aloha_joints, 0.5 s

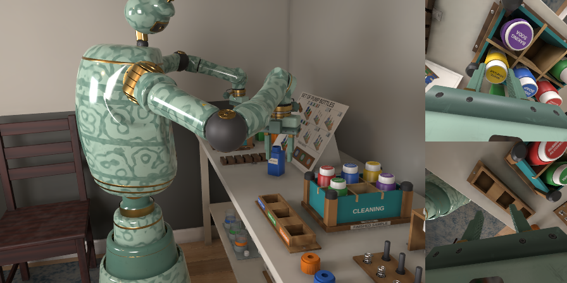R joints 65 59 -52 116 128 -133 -133, 428 -299 989, 0 0 -100, 79 -61 0, 52. L joints 109 61 -119 81 124 -85 58, 511 451 935, 0 0 -100, -29 96 0, 41. Torso joints 326. Base. Camera 56 -1263 1325, 17 95 -27, 98 -19 -4
[1.894, 1.068, -2.083, 1.407, 2.156, -1.478, 1.011, 0.37, 1.132, 1.028, -0.912, 2.032, 2.237, -2.321, -2.315, 0.47, 0.326, 0.000, 0.000, 0.000]

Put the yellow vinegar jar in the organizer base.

[1.909, 1.071, -2.081, 1.412, 2.166, -1.499, 1.019, 0.47, 1.134, 1.026, -0.913, 2.030, 2.237, -2.322, -2.315, 0.64, 0.326, 0.000, 0.000, 0.000]
